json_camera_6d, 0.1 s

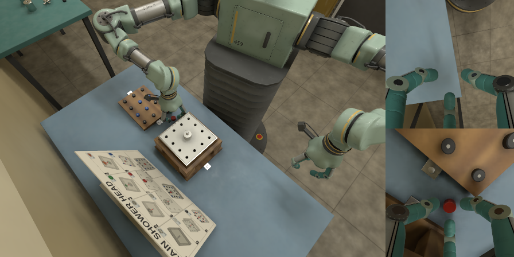R -87 -56 931, 1 48 88, 59 -71 38, 35, tips 0 -26 147, 22 13 147, -22 12 147. L 360 114 673, 1 48 88, 46 -78 42, 39, tips 0 27 146, 24 -14 147, -24 -14 147. Base. Camera 818, -1 -48 -88
{"right": {"position": [-0.087, -0.056, 0.931], "rotation": [-0.806, -0.515, 0.293, 0.592, -0.711, 0.379], "gripper": 0.035, "thumb": [0.000, -0.026, 0.147], "index": [0.022, 0.013, 0.147], "middle": [-0.022, 0.012, 0.147]}, "left": {"position": [0.360, 0.114, 0.673], "rotation": [-0.888, -0.400, 0.228, 0.460, -0.781, 0.421], "gripper": 0.039, "thumb": [0.000, 0.027, 0.146], "index": [0.024, -0.014, 0.147], "middle": [-0.024, -0.014, 0.147]}, "base": [0.000, 0.000, 0.000]}

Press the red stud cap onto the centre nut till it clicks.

{"right": {"position": [-0.087, -0.050, 0.942], "rotation": [-0.806, -0.514, 0.294, 0.592, -0.711, 0.380], "gripper": 0.035, "thumb": [0.000, -0.025, 0.147], "index": [0.022, 0.013, 0.146], "middle": [-0.022, 0.012, 0.147]}, "left": {"position": [0.360, 0.114, 0.672], "rotation": [-0.888, -0.400, 0.227, 0.460, -0.781, 0.422], "gripper": 0.040, "thumb": [0.000, 0.027, 0.146], "index": [0.024, -0.014, 0.147], "middle": [-0.024, -0.015, 0.147]}, "base": [0.000, 0.000, 0.000]}
